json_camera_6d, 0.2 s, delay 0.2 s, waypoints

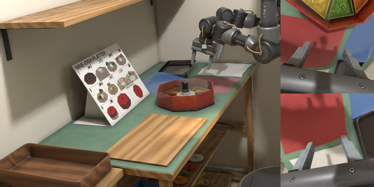R 378 -205 2273, -24 93 28, -87 -33 36, 58. L 292 -141 2107, -11 82 56, -89 -34 32, 71. Base. Camera 695, -10 -94 -31
{"right": {"position": [0.378, -0.205, 2.273], "rotation": [-0.432, 0.157, -0.888, -0.871, -0.330, 0.365], "gripper": 0.058}, "left": {"position": [0.292, -0.141, 2.107], "rotation": [-0.448, 0.457, -0.768, -0.887, -0.336, 0.318], "gripper": 0.071}, "base": [0.000, 0.000, 0.000]}

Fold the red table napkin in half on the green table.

{"right": {"position": [0.392, -0.149, 2.293], "rotation": [-0.446, 0.261, -0.856, -0.894, -0.166, 0.416], "gripper": 0.055}, "left": {"position": [0.310, -0.094, 2.141], "rotation": [-0.435, 0.390, -0.812, -0.900, -0.179, 0.396], "gripper": 0.056}, "base": [0.000, 0.000, -0.001]}
